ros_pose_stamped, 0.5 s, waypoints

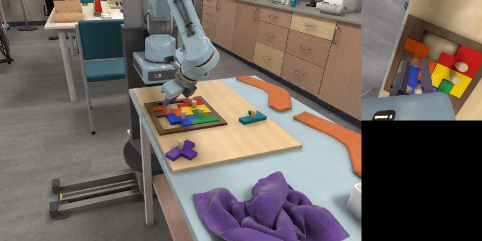R 571 -97 64, -45 -30 -84, -56 83 0, 25. Camera 1371 -343 437, -83 29 -47, 32 95 1
pose: {position: {x: 0.5712, y: -0.0973, z: 0.0641}, orientation: {x: 0.279, y: -0.918, z: 0.082, w: 0.268}}
gripper: {position: 0.0247}

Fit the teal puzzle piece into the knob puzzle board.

pose: {position: {x: 0.6124, y: -0.0179, z: 0.0837}, orientation: {x: 0.085, y: -0.978, z: 0.016, w: 0.191}}
gripper: {position: 0.0297}
